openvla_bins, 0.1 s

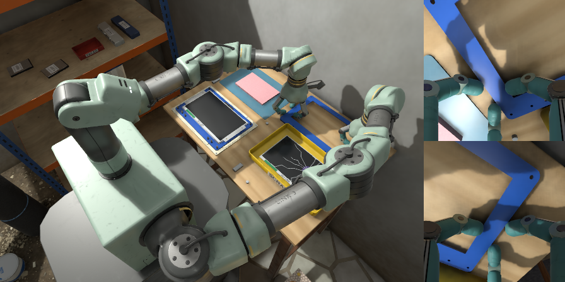R 467 29 944, 6 57 82, 62 63 -48, 32, tips 0 -24 133, 20 12 133, -21 12 133. L 289 -106 1057, 9 58 81, 61 61 -51, 32, tips 0 24 133, 20 -12 133, -21 -12 133. Base. Camera 1644, -8 -57 -82

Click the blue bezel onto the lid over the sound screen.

128 128 128 128 128 128 48 128 125 128 126 127 128 131 126 128 128 128 128 128 128 128 45 128 130 128 128 128 128 130 130 128 128 128 128
